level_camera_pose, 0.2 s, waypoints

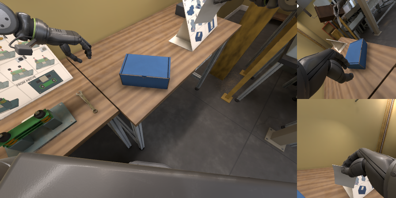R 228 160 496, -64 67 38, -1 -50 87, 0, tips 12 34 104, 19 43 105, 5 45 105, -8 35 50, -18 34 45. L -233 287 359, 12 99 10, -83 16 -54, 20, tips 13 -22 104, 17 -56 105, 3 -55 105, -11 -55 102, -23 -57 92. Base. Head 6 57. Camera 511, 0 84 54, 100 0 0
R557540374436567538499450587000t500500500i500500500m500500500r500500500l500500500 L442572340512599510417516446020t500500500i500500500m500500500r500500500l500500500 B500500500 E500500

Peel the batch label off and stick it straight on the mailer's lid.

R558549360440570538508458590000t501506498i499496499m500498499 L453578352512599511413516453014t500498500i500504500m500505500r500505500l500505500
